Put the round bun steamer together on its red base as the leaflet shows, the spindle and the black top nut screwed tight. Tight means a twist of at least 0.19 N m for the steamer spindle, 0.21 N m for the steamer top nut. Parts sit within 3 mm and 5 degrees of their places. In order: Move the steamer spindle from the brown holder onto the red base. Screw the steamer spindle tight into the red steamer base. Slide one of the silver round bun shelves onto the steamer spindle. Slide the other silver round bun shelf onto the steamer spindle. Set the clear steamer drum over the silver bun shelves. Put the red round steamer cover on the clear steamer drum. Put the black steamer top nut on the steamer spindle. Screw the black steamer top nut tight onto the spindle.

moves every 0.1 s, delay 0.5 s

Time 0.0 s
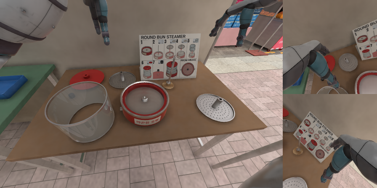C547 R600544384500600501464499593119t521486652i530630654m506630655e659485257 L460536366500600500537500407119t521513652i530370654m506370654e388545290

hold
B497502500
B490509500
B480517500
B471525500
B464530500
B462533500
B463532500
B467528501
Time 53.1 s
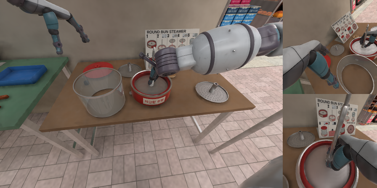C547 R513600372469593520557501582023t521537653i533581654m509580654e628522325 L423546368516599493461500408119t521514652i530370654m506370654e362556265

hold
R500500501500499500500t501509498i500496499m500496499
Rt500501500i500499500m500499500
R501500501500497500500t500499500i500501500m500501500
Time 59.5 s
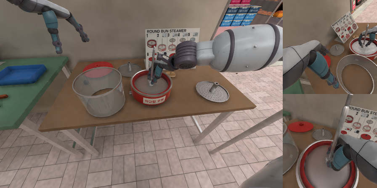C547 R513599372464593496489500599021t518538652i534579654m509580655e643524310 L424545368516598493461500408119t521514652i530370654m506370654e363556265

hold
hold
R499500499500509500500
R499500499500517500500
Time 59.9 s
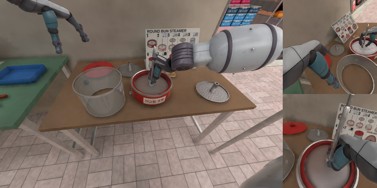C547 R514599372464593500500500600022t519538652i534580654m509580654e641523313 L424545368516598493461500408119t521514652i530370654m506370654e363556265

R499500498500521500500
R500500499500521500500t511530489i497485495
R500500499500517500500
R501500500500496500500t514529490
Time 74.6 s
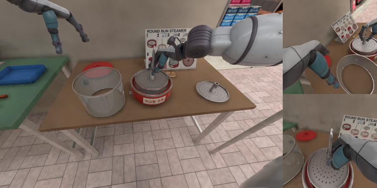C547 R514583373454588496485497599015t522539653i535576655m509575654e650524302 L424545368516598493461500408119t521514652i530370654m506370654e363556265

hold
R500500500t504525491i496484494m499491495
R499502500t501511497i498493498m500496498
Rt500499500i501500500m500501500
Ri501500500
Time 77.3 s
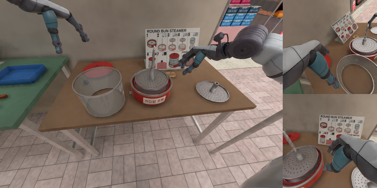C547 R560580374450586504504497600046t521525653i534592655m509591654e669552265 L424545368516598493461500408119t521514652i530370654m506370654e363556265

R554512497499508501500e498517468
R550513497499508501500e498512472
R543514498499507501500
R535514498500505501500
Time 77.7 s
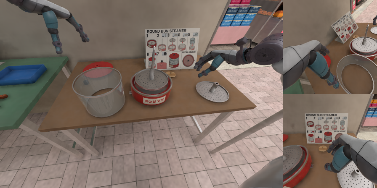C547 R582584373448585510516499599046t521525653i534592655m509591654e670565247 L424545368516598493461500408119t521514652i530370654m506370654e363556265

R524514499
R515513499
R507508500
hold
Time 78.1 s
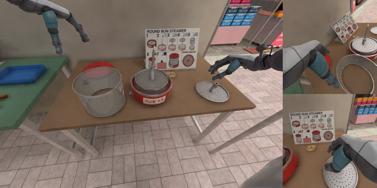C547 R602588372447584514525500597046t521525653i534592655m509591654e669572234 L424545368516598493461500408119t521514652i530370654m506370654e363556265

hold
hold
R499505500t500505500i500497500m500497500
R499512500i500495500m500495500
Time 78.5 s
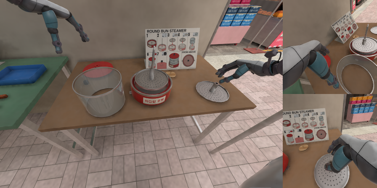C547 R615594371447583517531500595046t521525653i534592655m509591654e668576228 L424545368516598493461500408119t521514652i530370654m506370654e363556265

R500519500
R500522500t500503499i500499500m500499500
R500522500t500510498i499497499m500497499e499502496
R500520500t500501500i500499500m500499500e500499497
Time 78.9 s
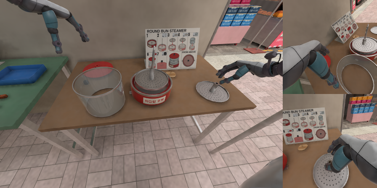C547 R616595371447583517531500595046t521525653i534592655m509591654e668576228 L424545368516598493461500408119t521514652i530370654m506370654e363556265

R500516500t500505499i500497499m500497499e500500497
R500513500t500495501i500500501m500500501
R500507500
hold
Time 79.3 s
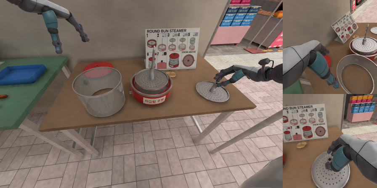C547 R616602371447583517531500595036t522531653i534587655m509587654e668577226 L424545368516598493461500408119t521514652i530370654m506370654e363556265

hold
Rt500502500i500497500m500498500
Rt500505500i500494500m500494500
Rt500505500i500494500
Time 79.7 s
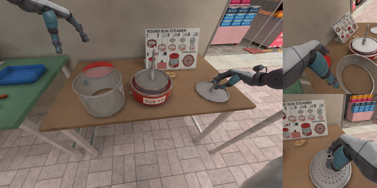C547 R616609371447583517531500595032t522534653i534585654m509585654e667578226 L424545368516598493461500408119t521514652i530370654m506370654e363556265

Rt500505500i500494500m500494500
Rt500504500i500494500m500494500
Rt500504500i500494500m500494500
Rt500501500i500498499m500500499
Rt500510497i499495498m499495497
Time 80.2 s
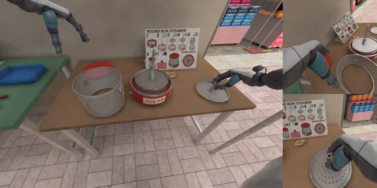C547 R616609371447583517531500595028t522534653i533582655m509582655e667578225 L424545368516598493461500408119t521514652i530370654m506370654e363556265

Rt502521493i498490496m499490495
Rt502525492i498488496m499488496
R501500500t502519494i499490497m500491497
Ri499490497
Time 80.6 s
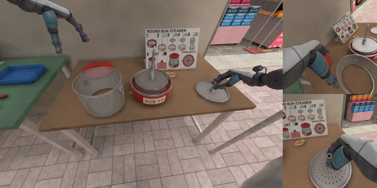C547 R616609371447583517531500595020t522537654i534576655m509578655e667578225 L424545368516598493461500408119t521514652i530370654m506370654e363556265

hold
R500500500
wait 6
R499494500
R498486500
R496477500t502520493i498489496
R493470500t502523492i498488496m499489496
R488463500t503525491i497486495m499488495
R483458500t503526490
R477454500500500499500m499487494
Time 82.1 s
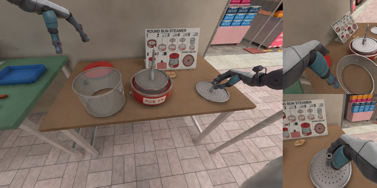C547 R616608371447583517531500595016t522539653i534575655m509576654e667578225 L424545368516598493461500408119t521514652i530370654m506370654e363556265

R473452501e505483523
R469451501499500499500
R468452500
R467453500
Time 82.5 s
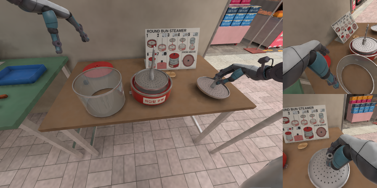C547 R613597371447583517531500595015t522540652i534575654m509576654e668576228 L424545368516598493461500408119t521514652i530370654m506370654e363556265

R466454501500500499500
R464455501
R462456501500499499500
R461458500499499499500
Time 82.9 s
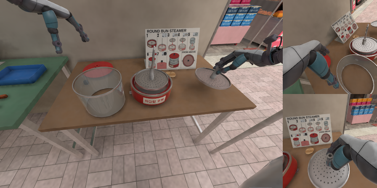C547 R602579371448584517531500595015t522540652i534575654m509576654e670570237 L424545368516598493461500408119t521514652i530370654m506370654e363556265

R460459500
R458461500500500499500
R456464501500500499500
R453467501
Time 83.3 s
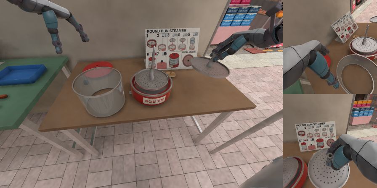C547 R588560371449584517532500595015t522541652i534575654m509576654e670562250 L424545368516598493461500408119t521514652i530370654m506370654e363556265

R450471501
R448477501500500499500
R447482501
R445488501500500499500e476459538
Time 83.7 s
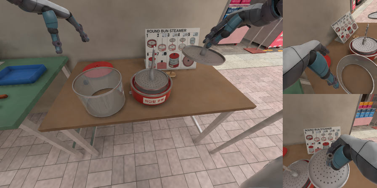C547 R572544371450585516531500595015t522541652i534575654m509576654e668550266 L424545368516598493461500408119t521514652i530370654m506370654e363556265

R445492500e472463538
R447497500
R452499501500500500500
R460502501
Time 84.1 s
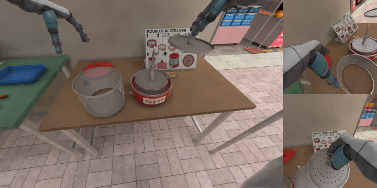C547 R552532372451586516531500595015t522541652i534575654m509576654e662533283 L424545368516599493461500408119t521514652i530370654m506370654e363556265

R468504500
R478507499
R487508499
R494506500
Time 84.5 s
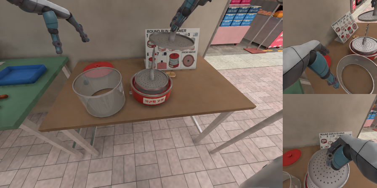C547 R530529372452586516531500595015t522541652i534575654m509576654e652517298 L424545368516598493461500408119t521514652i530370654m506370654e363556265

hold
hold
hold
R500499499500500499500
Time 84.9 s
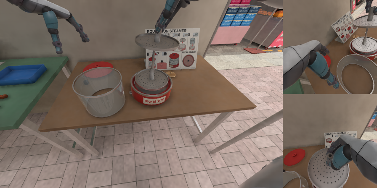C547 R516531372452586516531500595015t522541652i534575654m509576654e643509307 L424545368516598493461500408119t521514652i530370654m506370654e363556265

R499499499501500496500
R498500498502500495500
R497500498502500495500
R498501498501500496500
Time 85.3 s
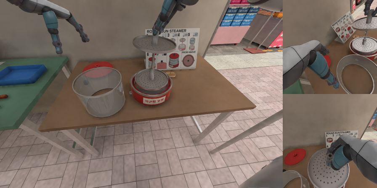C547 R514533372452586516531500595015t522541652i534575654m509576654e642509308 L424545368516598493461500408119t521514652i530370654m506370654e363556265

R499502499501500497500
R500504500
R500504500
R500504500
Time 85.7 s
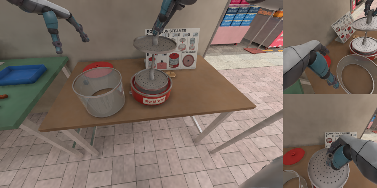C547 R514533372456588517531497595015t522541652i534575654m509576654e641507309 L424545368516598493461500408119t521514652i530370654m506370654e363556265

R500504499
R500504499
R500503499t503525491i497485495m499488495e501505501
R500502500
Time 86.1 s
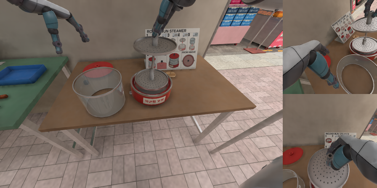C547 R513535372459589518531495595015t522541652i534575654m509576654e639506310 L424545368516598493461500408119t521514652i530370654m506370654e363556265

hold
hold
hold
hold
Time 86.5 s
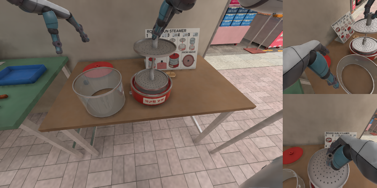C547 R513537372459589518531495595015t522541652i534575654m509576654e639506310 L424545368516598493461500408119t521514652i530370654m506370654e363556265

hold
R500503500
R500508500
R501514499
R501518499
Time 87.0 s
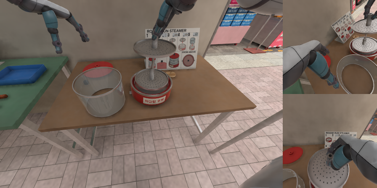C547 R513537372459589518531495595014t522541652i533575655m508576654e639507310 L424545368516598493461500408119t521514652i530370654m506370654e363556265

R501523500
R500527500
R500530500
R500530499
R500528499e500512503
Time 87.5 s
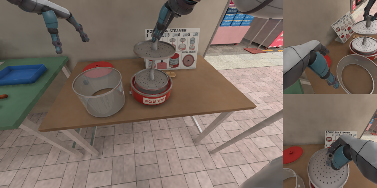C547 R513540372459589518531495595014t522541652i533575655m508576654e640508310 L424545368516598493461500408119t521514652i530370654m506370654e363556265

R500524499
R501520500
R501516500
R500512499t502525491m500488495
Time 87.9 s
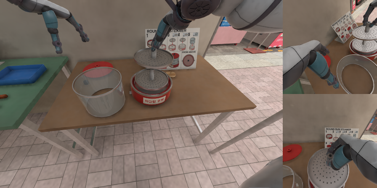C547 R513551372459589518531495595014t522541652i533575655m508576654e640511310 L424545368516598493461500408119t521514652i530370654m506370654e363556265

R500509499
hold
R501502500
hold
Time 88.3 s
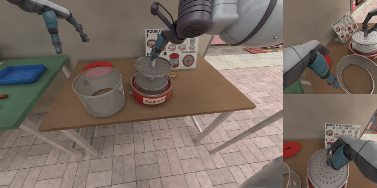C547 R513562372459589518531495595014t522541652i533575655m508575654e641515311 L424545368516598493461500408119t521514652i530370654m506370654e363556265

hold
hold
Li501500500
Li502500500m502500500
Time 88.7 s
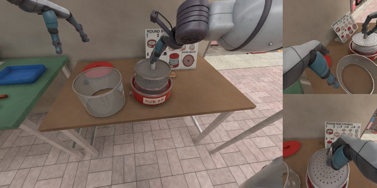C547 R513565372459589518531495595014t522541652i533575655m508576654e641516312 L424545368516598493461500408119t521514652i530370654m506370654e363556265

Li503500500m503500500
hold
hold
Li501500500
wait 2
R500500500
hold
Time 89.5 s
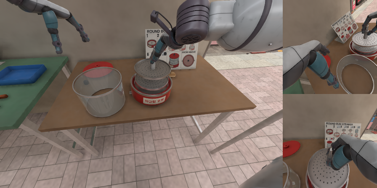C547 R513565372459589518531495595014t522541652i533575655m508576654e641516312 L424545368516598493461500408119t521514652i533371654m509370654e363556265

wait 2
R500499500
hold
Rt501525491i498484494
hold
R500500500t501518494i498489496m500492496 L500501498t500498501i500505501m500502500
R500501500t501505499i499497499m500497499 L499503491500499500500t500495501i500508501m500506500
R500502499t501500500i499501500m500501500 L497506482500497500500t500492501i500510500m500509500
Rt500499500i499501500 L496510470500495500500t500490501i500510500m500510500
Ri499501500m500501500 L498514461500494500500t500488501i500510500m500511500
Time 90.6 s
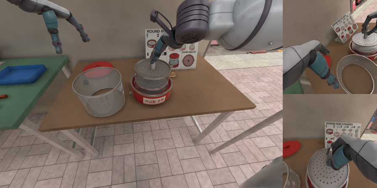C547 R513565372459589518531495595014t521541652i534575655m508576654e641516312 L424545368516598493461500408119t521514652i534371654m509370654e363556265

R500501500t500499500i499501500m500501500 L501517453500492500500i500511500m500511500
R501500500t500497500i500503500m500503500 L505519448500491499500t500496499i500511500m500511500
R504498499t500492500i500508499m500508500 L513521447499491499500t500499498i500511500m500511500
R507496497t500490500i500510499m500510500 L521522450499492500500t500496499i500511500m500511500e486509466
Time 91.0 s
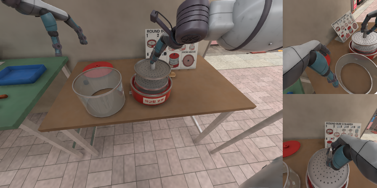C547 R513565372459589518531495595017t522539653i534576655m508577654e641516312 L423546363516599494463500407109t521509653i533381655m509377654e361557262

R511494496t500494501i500507500m500506500 L532521458499492500500t500492500i500511500m500511500e492506479
R515493496i500502500 L537520465499492500500t500490500i500511500m500511500
R519490495500499500500 L535522474499493500500t500489500i500511500m501511500
R521488494m501499500 L528522481499494500500t500490500i500505500m501511500
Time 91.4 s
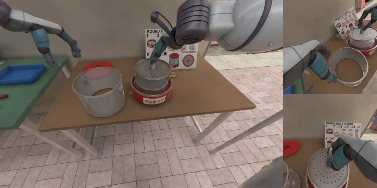C547 R514565372459589518531495595022t521537653i533580655m508579654e641516311 L424553344517599496474501403085t522498654i533394655m509391654e353563246

R520482490499499500500 L517521489t500489500i500504500m500505500
R516476485499498500500 L509518494499498499500t500489500m500504500
R509470481499497500500 L502510498t500489500
R499467478499497500500 L501504499500500500500t500496499i500503499m500504499
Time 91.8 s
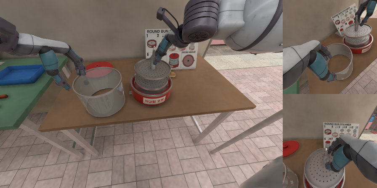C547 R518563370459589518531495595038t521529653i533587654m508587654e644518308 L436562327517599498486500401062t522489654i533408655m509405654e349567237

R485466480499497501500 L500500500t501487497i499508498m499508497
R470473486499497500500e481476520 Lt500499500i501500500m500499500
R456486497499497500500 Lt500496499i500500501m500501500
R447501506499496500500 Lt499504501i501495501m500496502
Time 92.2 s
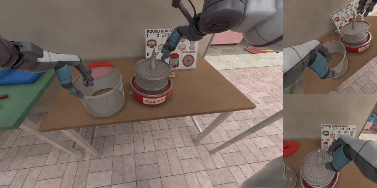C547 R526555365458589517529495596037t521529654i533587654m509586654e651521300 L443570323517598498491500400042t522476654i533413655m509413654e350571236

R445510512499496501500 Lt499502501m500498501
R447514515499496501500
R449516517499497501500e458486534
R449519517499497501500
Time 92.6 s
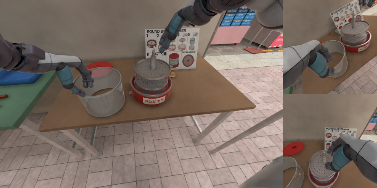C547 R518542358457589514525496597037t521529654i533587654m509586654e649516301 L443570323517599498491500400030t522468652i533417654m509417653e350572236

R449521518500496502500
R450520519500496502500
R451521519500497501500e454499527
R451521518500497501500e455503526
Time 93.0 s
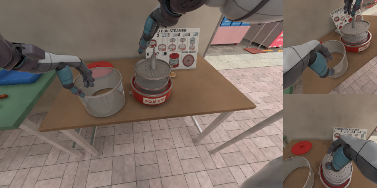C547 R497546363456589510519498598037t521529654i533587654m509586654e633504315 L443570323517599498491500400036t521471653i534414654m509414655e350571236

R452523518500497502500
R456524517500497502500
R463523514500497501500
R471520511
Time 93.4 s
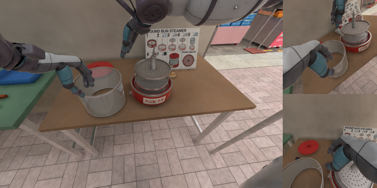C547 R476554370455589507514500599037t521529654i533587654m509586654e615500328 L443570323517599498491500400036t521471653i534414654m509414655e350571236

R481518508
R489515504
R496509502
R499503501
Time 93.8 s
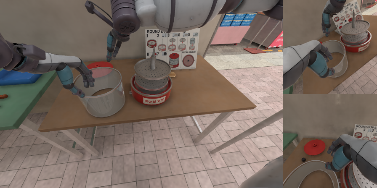C547 R457564376454589504510501600037t521529654i533587654m509586654e596502337 L443571323517599498491500400036t521471653i534414654m509414655e350572236

hold
hold
R500501500t500501499i500501500 L500501499t500498500
R498505499t500505499i500498500m500496500e500506502 L498505498t500495500i500503500m500504500
